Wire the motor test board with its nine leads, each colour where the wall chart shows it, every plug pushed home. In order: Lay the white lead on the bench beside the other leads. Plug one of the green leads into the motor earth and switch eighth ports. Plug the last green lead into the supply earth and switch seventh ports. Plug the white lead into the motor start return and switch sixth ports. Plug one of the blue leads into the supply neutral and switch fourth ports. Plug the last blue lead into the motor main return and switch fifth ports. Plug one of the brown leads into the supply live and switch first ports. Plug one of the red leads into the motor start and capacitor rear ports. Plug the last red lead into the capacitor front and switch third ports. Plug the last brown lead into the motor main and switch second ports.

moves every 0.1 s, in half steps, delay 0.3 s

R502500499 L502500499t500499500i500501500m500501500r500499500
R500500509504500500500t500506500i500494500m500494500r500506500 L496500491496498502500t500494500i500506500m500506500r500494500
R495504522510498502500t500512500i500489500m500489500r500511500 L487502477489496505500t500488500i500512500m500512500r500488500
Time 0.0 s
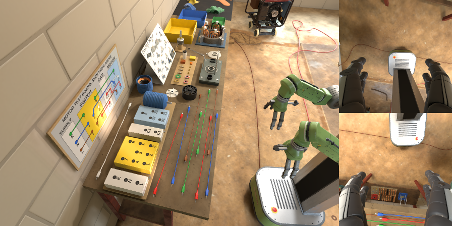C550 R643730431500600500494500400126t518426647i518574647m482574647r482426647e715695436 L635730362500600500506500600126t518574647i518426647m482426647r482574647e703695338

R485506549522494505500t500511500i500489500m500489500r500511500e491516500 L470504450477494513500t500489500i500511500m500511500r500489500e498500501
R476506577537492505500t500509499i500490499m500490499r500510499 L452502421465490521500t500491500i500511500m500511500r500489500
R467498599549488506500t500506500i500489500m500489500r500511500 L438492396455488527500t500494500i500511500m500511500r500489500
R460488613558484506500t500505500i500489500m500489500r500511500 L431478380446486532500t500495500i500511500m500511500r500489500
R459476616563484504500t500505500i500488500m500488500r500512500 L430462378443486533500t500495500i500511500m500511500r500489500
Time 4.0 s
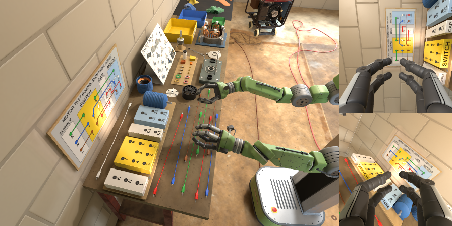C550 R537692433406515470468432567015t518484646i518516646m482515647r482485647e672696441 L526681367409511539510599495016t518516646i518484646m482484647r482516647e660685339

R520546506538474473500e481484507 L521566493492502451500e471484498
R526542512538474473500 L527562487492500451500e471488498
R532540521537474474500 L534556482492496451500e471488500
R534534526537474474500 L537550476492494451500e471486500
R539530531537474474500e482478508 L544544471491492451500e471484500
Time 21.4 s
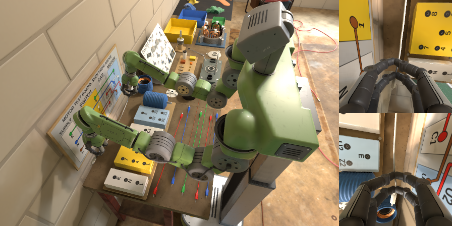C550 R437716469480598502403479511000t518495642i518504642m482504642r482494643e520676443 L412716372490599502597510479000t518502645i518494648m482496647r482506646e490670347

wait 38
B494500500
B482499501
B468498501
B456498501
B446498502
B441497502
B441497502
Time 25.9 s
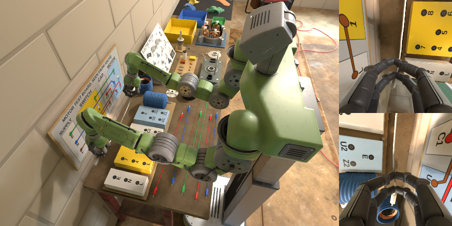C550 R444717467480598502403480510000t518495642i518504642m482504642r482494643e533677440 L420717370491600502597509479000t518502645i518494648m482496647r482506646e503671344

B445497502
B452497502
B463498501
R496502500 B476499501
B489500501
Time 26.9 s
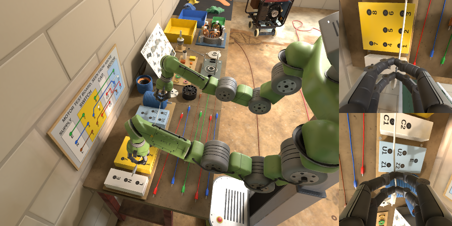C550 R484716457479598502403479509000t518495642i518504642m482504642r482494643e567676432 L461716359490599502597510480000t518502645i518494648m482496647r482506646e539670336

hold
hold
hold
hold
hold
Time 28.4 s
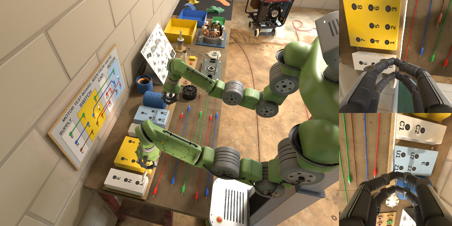C550 R500717451485599502402485510000t518495642i518504642m482504642r482494643e582680427 L477717352492600502598508482000t518502645i518494648m482496647r482506646e556676330

R562528473498500490500 L563528470499498494500e540554486
R559538475498500492500 L557538471497498495500e546540485
R552550478498502492500e528564489 L551550476497498495500e523514493
R541558483498502492500 L542560481500498496500
R528570489498500492500 L531570486501498497500
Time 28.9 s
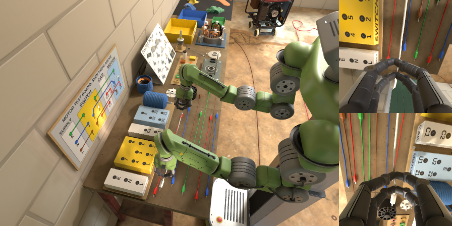C550 R519723443492600501401492510000t518495642i518504642m482504642r482494643e595686422 L495722344496600501599504483000t518502645i518494648m482496647r482506646e570687325

R519576493498500492500 L520574491498498496500
R512578497499500494500 L511578495498498496500
R506576499 L507578497
R504568500501500497500 L503568496
R504556500 L504556498
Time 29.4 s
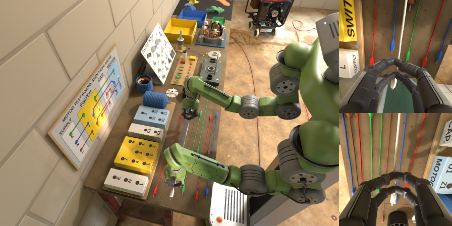C550 R527743439499600500401499511000t518495642i518504642m482504642r482494643e600699420 L504743340500600500599500486000t518502645i518494648m482496647r482506646e577696323

R503538501 L504538498
R503524501 L502524499
R503510501 L499510498
R501502502
hold
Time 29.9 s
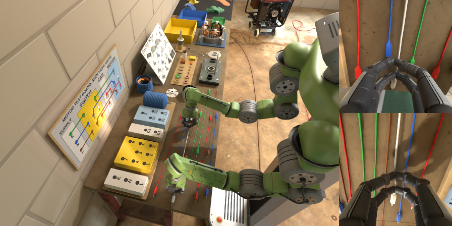C550 R528756439501600500401501511000t518495642i518504642m482504642r482494643e601705420 L504756340500600500599500486000t518502645i518494648m482496647r482506646e579702323

hold
Rt500531476i500457461m500457460r500545458 Lt500463469i500554444m500552444r500449448
Rt500524485i500466475m500465474r500537473 Lt500472479i500545461m500544462r500457464
Rt500506497i500488494m500487494r500514493 Lt500493494i500519487m500517488r500483489
Rt500493504i500508504m500507504r500494503 Lt500510501i500495498m500493499r500505500
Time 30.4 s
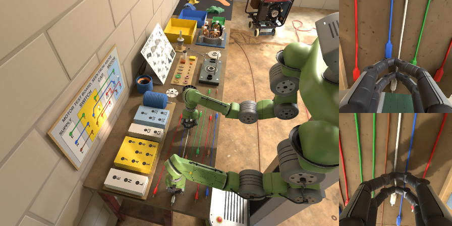C550 R527757439501600500401501511000t519495642i518504642m482504642r482494643e601706420 L504757340500600500599500486000t518502645i518494648m482496647r482506646e579702323

Rt500491504i500511505m500510504r500491503 Lt500511501i500492499m500489499r500509500
Rt500493503i500511504m500512504r500490503 Lt500510502i500492501m500489501r500509501
Rt500497501i500505502m500506502r500495502 Lt500504501m500494501r500505501
Ri500501500m500501500r500499500
hold
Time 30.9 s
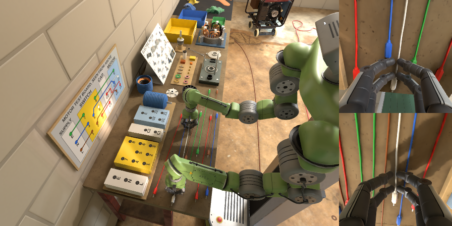C550 R528757439501600500401501511011t519486647i518513647m482513647r482487646e601706420 L504757340500600500599500486010t518514646i518488646m482487646r482513646e579702323

hold
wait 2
R502492499 L503492501i500498500
R504454498 L504454500e494498501
R504420498e500480500 L504420498i500499500e490482502
R504438498 L504438498i500501500e492478502
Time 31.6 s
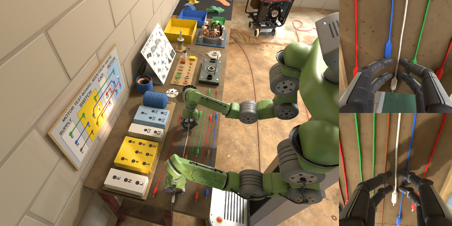C550 R528756439501600500401501511012t519486647i518514647m482514647r482486647e601705420 L504756340500600500599500486013t518514647i518486647m482486647r482514647e579702323

R502476499500500500500 Li500501500
hold
hold
hold
hold
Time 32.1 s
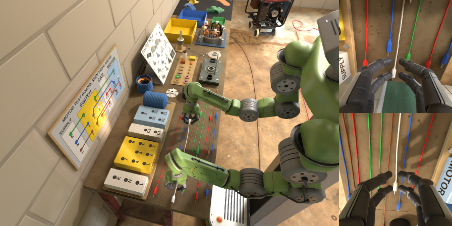C550 R528745439500600500401500511012t519486647i518514647m482514647r482486647e600701420 L504746340500600500599500486013t518514647i518486647m482486647r482514647e578699323

Lt500503501i500497501m500497501r500503501
Lt500517505i500483505m500483505r500517505
Lt500535505i500462505m500462505r500538505
Lt500549499i500450499m500450499r500550499
Lt500538496i500458495m500458495r500542495
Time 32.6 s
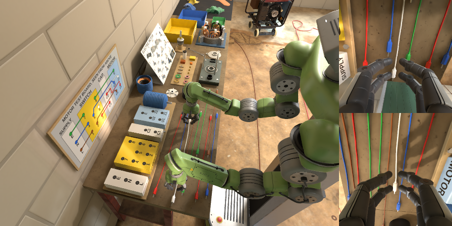C550 R528745439500600500401500511012t519486647i518514647m482514647r482486647e600701420 L504746340500600500599500486024t518520649i518481649m482480649r482519649e578699323

Lt500524494
Lt500510497
hold
hold
Rt500498501i500502501m500501501r500498501 L502498499
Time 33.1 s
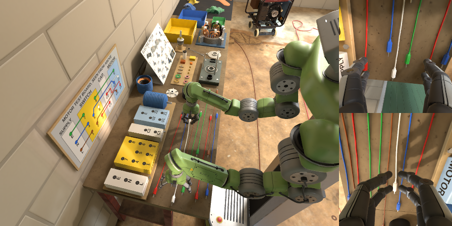C550 R528745439500600500401500511012t519486647i518514647m482514647r482486647e600701420 L504746340500600500599500486126t518573647i518427647m482427647r482573647e578699323

Rt500486504i500513504m500513504r500487504
Rt500466505i500534505m500534505r500466505
Rt500456502i500549501m500549501r500451501
Rt500460497i500545496m500545496r500455496
Rt500473494i500528494m500528494r500472494
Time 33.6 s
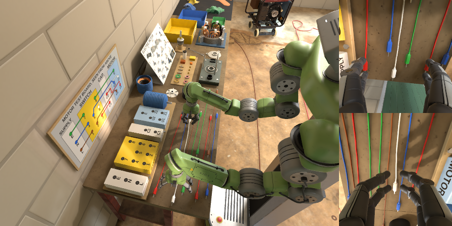C550 R528745439500600500401500511043t519470651i518528651m482528651r482472651e600701420 L504745340500600500599500486126t518574646i518427647m482426647r482574647e578699323

hold
hold
hold
Rr500499500
R503498501t500510500i500496500m500496500r500505500 L503498501t500495501i500504500m500504500r500496500
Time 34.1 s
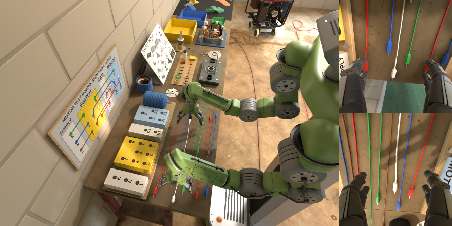C550 R528745439500600500401500511126t519426647i518573647m482573647r482427647e600701420 L504745340500600500599500486126t518574646i518427647m482426647r482574647e578699323

R504498505t500513500i500490500m500490500r500511500 L504498505t500489501i500510500m500510500r500490500
R508498512t500511500i500488500m500488500r500512500 L507496510t500488500i500511500m500511500r500489500
R514496520500502500500t500507500i500489500m500489500r500511500 L511496515t500491499i500510499m500510499r500490499
R516494526t500506500i500489500m500489500r500511500 L515494522t500494499i500510499m500510499r500490499
R519494531t500505500i500489500m500489500r500511500 L517494527500502500500t500495500i500511500m500510500r500490500
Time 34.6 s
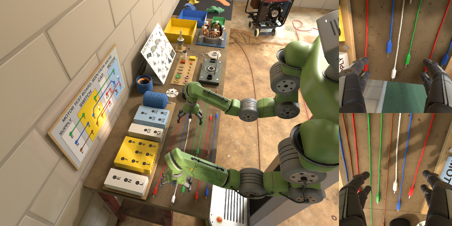C550 R528745440500600500401500511109t519438647i518564647m482564647r482437647e600701420 L505745341500600500599500486112t518564647i518436647m482436647r482564647e578699323

R521496535500502500500t500505500i500489500m500489500r500511500 L518496529t500495500i500512500m500511500r500489500
R522496538t500506500i500489498m500489498r500511497 L519498531500502500500t500493500i500512498m500512499r500488499
R521496536500502500500t500507500i500489493m500489493r500512492 L519496531t500492500i500512493m500511495r500489495
R521498536t500508500i500488488m500488488r500513487 L518498529500502500500t500491500i500513487m500512489r500488489
R521498536500502500500t500509496i500488486m500488486r500512487 L518500529t500492498i500512486m500512485r500488485
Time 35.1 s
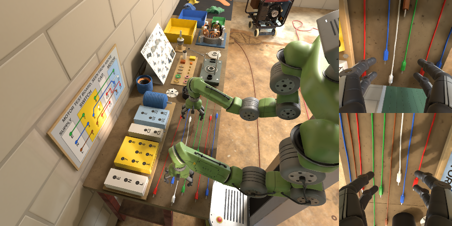C550 R533744449500600500401500513083t519447647i518547646m482547646r482454646e603701422 L509744348500600500599500484085t518554647i518454646m482452647r482547647e581698324

R521500535t500509493i500489491m500489491r500510492 L518498529502502499500t500491494i500510491m500511489r500489489
R521500535502502499500t500509490i500490496m500490496r500510497 L518498529t500491491i500510497m500510495r500490495
R521500536t500511488i500491499m500491499r500510499 L520500528500502500500t500490488i500511500m500510499r500490499
R521500536500502500500t500510491i500494499m500494499r500506499 L521502530t500489490i500505500m500505500r500494500
R521500535500502500500t500508495i500494500m500494500r500505500 L518500529500502500500t500491494i500505500m500505500r500495500
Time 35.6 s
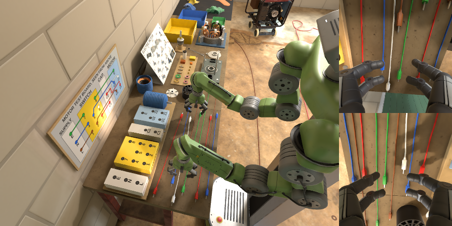C550 R539744459500600500401500515049t519462640i518528631m482528631r482473631e604701424 L514744356500600500599500483050t518539641i518473631m482472631r482528631e582697325

R521500535502502499500t500508499i500496500m500496500r500503500 L518500529t500491498m500505500r500496500
R521500536502504499500t500507500i500497500m500497500 L519502531502502499500t500492499
R521502536 L518502529
R521502535t500504500 L518502529500502500500t500496500
R521502535501502502500t500502498i500495498m500495498r500505498 L518502529500502500500t500501500i500503499m500502499r500497499e499506507
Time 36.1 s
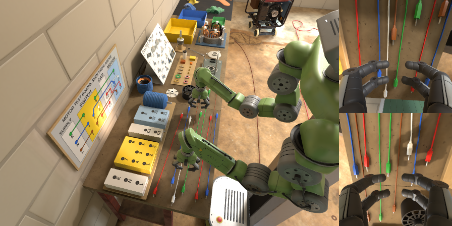C550 R544745470501600500401501517026t519477631i518519631m482519631r482481631e605702426 L519745365500600500598500481027t518523631i518481631m482481631r482520631e584697326

R521502535t500500499i500499500m500499500r500501500 L518502529t500497498i500509496m500508496r500491496
R521502535500502500500t500501500i500501500m500501500r500499500 L518502529t500500499i500501500m500500499r500499500
R521502535 L518504529502502499500t500498501i500497501m500497501r500503501
R521504535502502499500 L520506528t500499501m500496502
R521504535 L519506526500502500500
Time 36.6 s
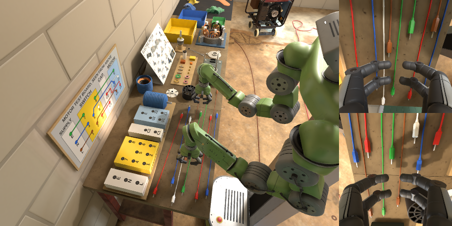C550 R550746481500600499402500519021t519481630i518518630m482518630r482482630e605703429 L524746374500600500598500480018t518519630i518485630m482485629r482515629e584697328

R521504535502502499500 L517504527
R521504536500502500500 L518504529500502500500
R521504535500502500500 L518506529
R521504535 L518506529502502499500
R521504535503502501500 L517506527
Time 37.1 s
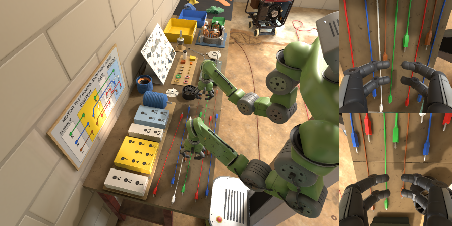C550 R556748491500600499402501521021t519481631i518519630m482519630r482481630e604703434 L529747383500600499598500478021t518518630i518482631m482482630r482519630e584697331

R521508532503504501500 L519508526501502502500
R520508533 L519510526
R520508533500502500500 L517510527500502500500
R521508535500502500500 L517510527
R520510533 L516510526502502499500
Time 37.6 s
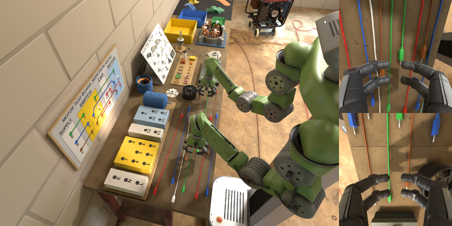C550 R560750500500600500403500522021t519481631i518519630m482519630r482481630e604704438 L533750390500600499597500477021t518518630i518482631m482482630r482519630e584698333

R518512529502502499500 L517512523
R516510526 L515512522
R514510520 L512512516
R510508513500502500500 L509508509
R505502506 L504502503500502500500
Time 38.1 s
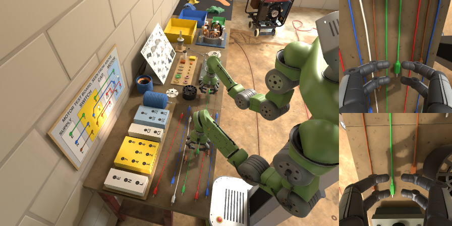C550 R565753509500600500403500524021t519481631i518519630m482519630r482481630e604705443 L537753397500600500597500476021t518518630i518482631m482482630r482519630e584698336

R503500501 L502500499
hold
hold
hold
hold
hold
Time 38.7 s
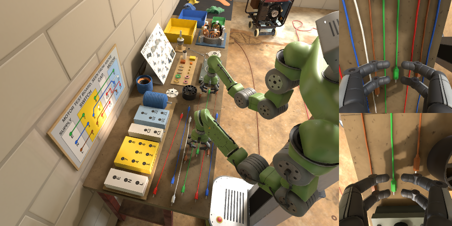C550 R567754511500600500403500525021t519481631i518519630m482519630r482481630e604705445 L538754399500600500597499475021t518518630i518482631m482482630r482519630e583699337

L500500496
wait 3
R505500496 L504502498
R506506495 L504508498
R508516494501502502500 L503516496501500502500
R506524493501504502500e505506496 L503522496e503520496
R502526495 L503526496
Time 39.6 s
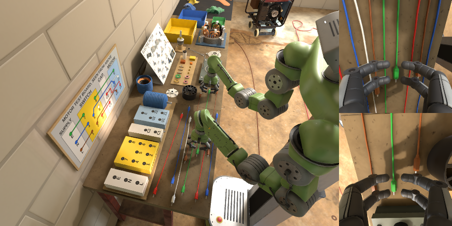C550 R567755511500600500403500525021t519481631i518519630m482519630r482481630e604705444 L538755399500600500597499475021t518518630i518482631m482482630r482519630e584699337

R501526497 L501526497
R501520497 L502520499
R502512499 L502510499
L501504497
R503502496
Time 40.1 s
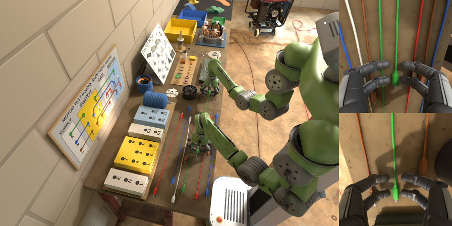C550 R568762510500600500404500527021t519481631i518519630m482519630r482481630e605708443 L538762398500600500597500475021t518518630i518482631m482482630r482519630e584703337

hold
Rt500502501i500498501m500498501r500502501 Lt500496500i500503500m500503500r500497500
Rt500505500i500495500m500495500r500504500 Lt500494500i500505500m500505500r500495500
Rr500505500
Ri500495500m500495500r500505500 Lt500497500i500505500m500505500r500495500
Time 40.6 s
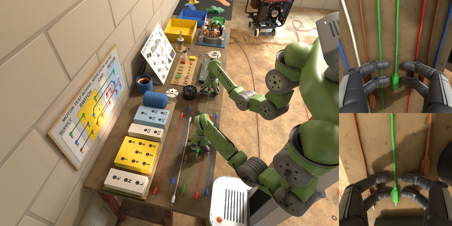C550 R568762510500600500404500527020t519482630i518518630m482518630r482482630e605708443 L538762399500600500597500475019t518517630i518482631m482482630r482518630e584703336

Rt500502500i500495500m500495500r500504500 Lt500498500i500505500m500505500r500495500
Rt500502500m500501500r500499500 Lt500497500i500505500m500499500r500501500
Rt500503500i500495500m500501500r500499500 Lt500497500i500505500m500499500r500501500
Rt500503500i500495500 Lt500497500i500505500
Rt500503501 Lt500496500i500505500
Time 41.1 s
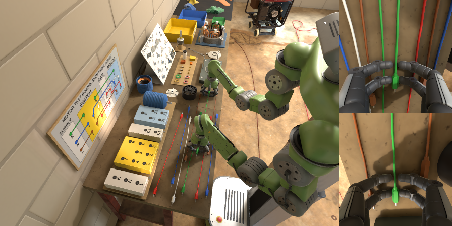C550 R568762510500600500404499527007t519488630i518511630m482514631r482486630e605708443 L538762399499600500597501475006t518511630i518489631m482486631r482514631e584703336

Rt500503501i500496501 Li500505500
Rt500504500i500495500 Lt500496500i500506500
Rt500504500 Lt500496500i500501499
Rt500500499i500499499 Lt500499499i500503498m500502499r500498499
Rt500509493i500484489m500485491r500515491 Lt500490492i500518488m500517490r500483490
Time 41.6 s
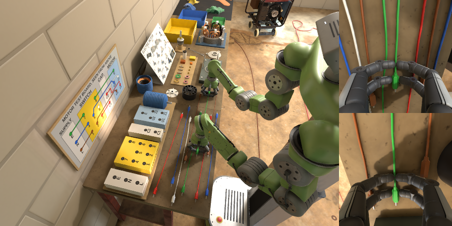C550 R568762510499600500404499527000t519491631i518507631m482515631r482485630e605708443 L538762399499600500597501475000t518507632i518492632m482485631r482515631e584703336

Rt500518485i500472476m500472479r500528480 Lt500482484i500530475m500529478r500471478
Rt500524479i500466465m500466470r500534470 Lt500477478i500535465m500534470r500467470
Rt500523481i500467468m500469475r500532474 Lt500478481i500532469m500531474r500469475
Rm500469474 Lt501480483i500530471r500469474
Ri500468469m500468473r500532473 Lm500532473
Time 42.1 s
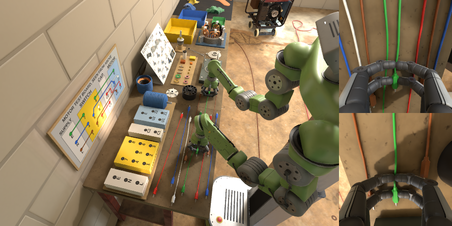C550 R568762510500600500404500527000t519493629i518505629m482511628r482488628e605708443 L538762399500600500597500475000t518504629i518496629m482488629r482512629e584703336

Li500531470r500468473
Lt500479481i500533467m500533472r500467472
L502500499i500533466m500533471r500467471
R501496497 L502496499t500478481
R501488497 L502488499
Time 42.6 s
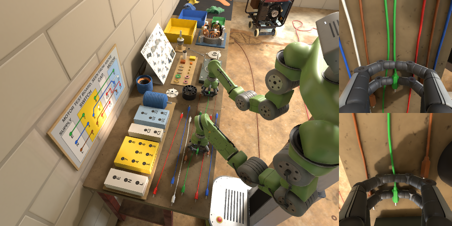C550 R568762510500600501404500527000t519494628i518504628m482512628r482488628e605708443 L538762399500600500597500475000t519504629i518494630m482488629r482512629e584703336

R501472497 L502474499i500534466
R502460495t499522481r500533472e497494504 L502460499t500478480
R504454494 L502456499i500534465
R502456495t500522481i500468468 L504458498
R500468496m500467472 L502468499
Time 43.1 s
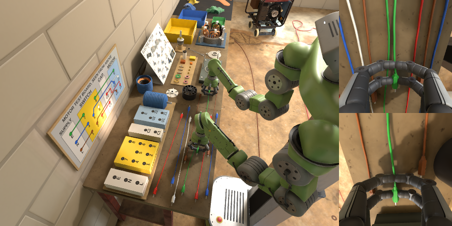C550 R568758510500600500404500527000t518494629i518504629m482512628r482488628e605707443 L538757399500600500597500475000t518504629i518494630m482488629r482512629e584701337

R501480497 L502480499
Rt501523479i500467467
R499496498i500467466m500467471r500533471
Rt501524478
R501498497
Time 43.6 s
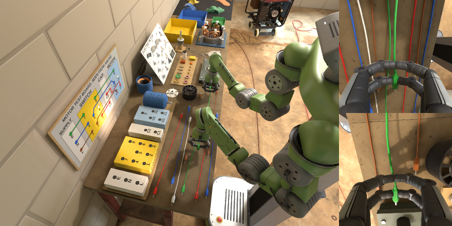C550 R568750509500600500404500527000t517494630i518504630m482512629r482488629e605704443 L539750399500600500597500475000t518504629i518494630m482488629r482512629e584698337

L501498497
B498495499
B495488498
B494484498
B496489499
hold
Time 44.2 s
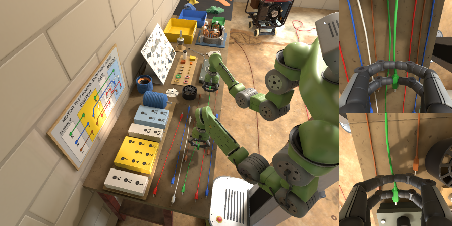C550 R568750510500600500404500527000t517494630i518504630m482512629r482488629e606704445 L539750400500600500597500475000t518504629i518494630m482488629r482512629e585698339

L497500495
R494492487
hold
hold
hold
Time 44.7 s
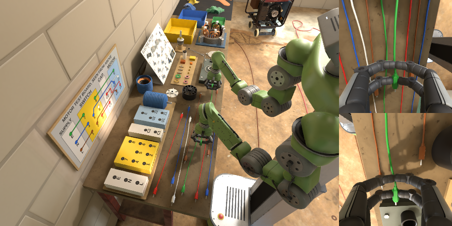C550 R572751515500600500404500527000t517494630i518504630m482512629r482488629e608704448 L542750405500600500597500474000t518504629i518494630m482488629r482512629e587698342

hold
hold
hold
hold
hold
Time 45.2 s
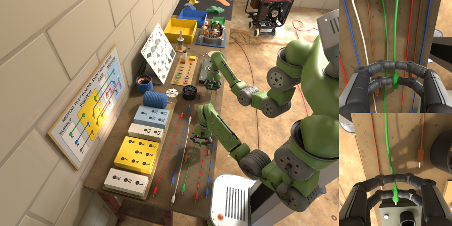C550 R572751515500600500404500527000t517494630i518504630m482512629r482488629e608704448 L542750405500600500597500474000t518504629i518494630m482488629r482512629e587698342

hold
hold
R497492499 L498492501
R490484498 L494486501
R477474498499502503500 L483478501504498500500
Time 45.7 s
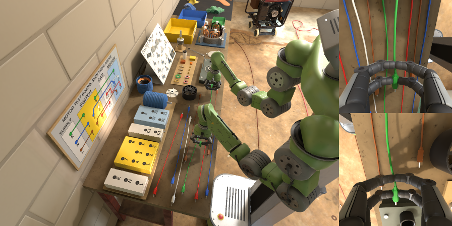C550 R571750514500600500404500527000t517494630i518504630m482512629r482488629e608704448 L542750404500600500597500474000t518504629i518494630m482488629r482512629e587698342

R465468496494504507500 L476472500509496500500
R459466497488508517500 L471472500519490502500
R456468496481512525500 L471474500530482504500
R454468495471512531500 L469476499538476502500
R447468496465512534500 L463474497542472500500
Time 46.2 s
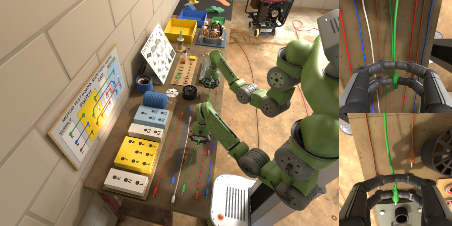C550 R564744514494600496405495530000t517494630i518504630m482512629r482488629e605699451 L536744405499600507598502478000t518504629i518494630m482488629r482512629e585696342

R431466495460512532500 L447472496541470498500
R413462492458510528500 L431470495541470498500
R397464488460514523500 L418470494539470499500
R389468484464520521500e460476541 L413470492535472499500e491504495
R386470478467524520500 L414472491534470502500
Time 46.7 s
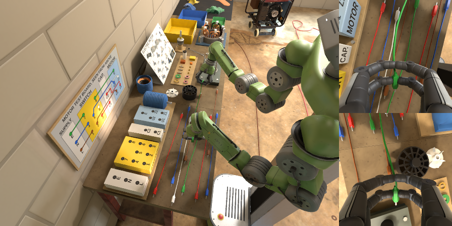C550 R548736512467589469412482544000t517494630i518504630m482512629r482488629e601687465 L525738406494592539600505503000t518504629i518494630m482488629r482512629e586700334

R390474472472530520500 L420476489535468504500
R398478466474534521500 L426480488535470508500
R407484462477534522500 L432484487534470511500
R419488458482536522500e496520482 L437484488531470514500e505534491
R430492458485536520500 L442488489530472517500
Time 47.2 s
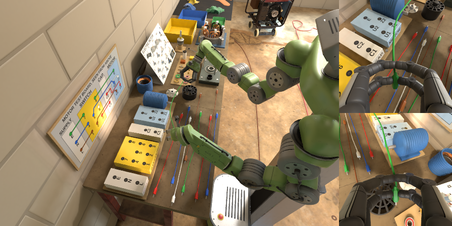C550 R516728507443568454427485567000t517494630i518504630m482512629r482488629e592684470 L501730406479574564595499532000t518504629i518494630m482488629r482512629e582702332

R439494455489534518500 L449490491528476518500
R448496454491532519500 L456492490526480519500
R455498455491532519500 L458494491525482517500
R462498456492530517500 L463494491524484518500
R464500457492526517500 L465496492522484518500
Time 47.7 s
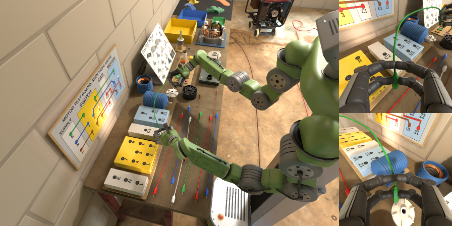C550 R495725497420549466454486588000t517494630i518504630m482512629r482488629e594692456 L483726403454550573584499554000t518504629i518494630m482488629r482512629e584709329

R466500456494526516500 L463496491520486519500
R468500455494524516500 L463498491520488519500
R472500454496522515500 L462498489517488518500
R471502452495522513500 L461500487516490515500
R471508447494520511500m500465470r500533471 L457500487513494514500
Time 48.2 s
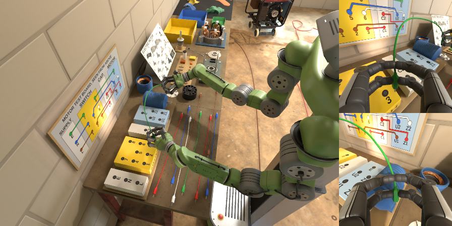C550 R484724486407534486481488597000t517494630i518504630m482512629r482488629e599701441 L472724401437525574576499565000t518504629i518494630m482488629r482512629e583715329

R472512445494520511500 L455504488512494512500
R471516443494520511500m500465472 L452506487511494510500
R473512446495518513500i500466464m500470475r500526479 L451510490509496509500
R474502453497518512500t501524479i500467467m500473478r500526479 L454510495505498506500
R475502456497518512500t501521483i500470473m500477483r500522484 L459510502502498504500
